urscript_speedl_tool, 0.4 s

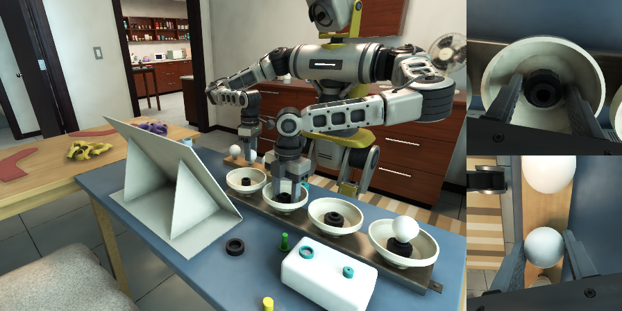R 52 388 886, 1 100 1, -45 1 -89, 44. L 126 385 591, 0 100 0, 64 0 -77, 51. Base. Camera 450, -1 40 92, 100 4 0

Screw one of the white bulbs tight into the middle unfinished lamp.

speedl(in_tool([0.000, 0.000, 0.000, 0.00, 0.00, 0.00]), a=5) # right
rq_move(166) # right
speedl(in_tool([0.000, 0.000, -0.040, 0.00, 0.00, -0.02]), a=5) # left
rq_move(136) # left
set_base([0.000, 0.000, 0.000])
